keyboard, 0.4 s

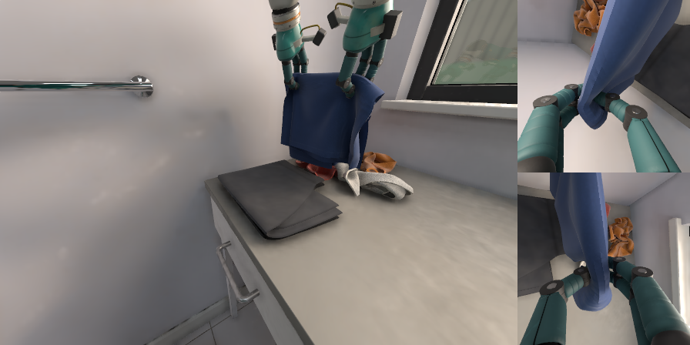R 216 -5 427, 29 80 52, 77 -52 37, 3, tips 0 -17 145, 12 3 146, -12 3 147. L 106 -6 559, 29 83 48, -48 56 -68, 0, tips 0 -7 142, 12 -23 145, -12 -23 146. Base. Head 20 26. Camera 1069, 0 44 90, 100 0 0

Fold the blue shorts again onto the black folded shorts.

R> a17 f21 s8 k7 e3 l7 x3 L> a15 f22 s8 i1 q1 l2
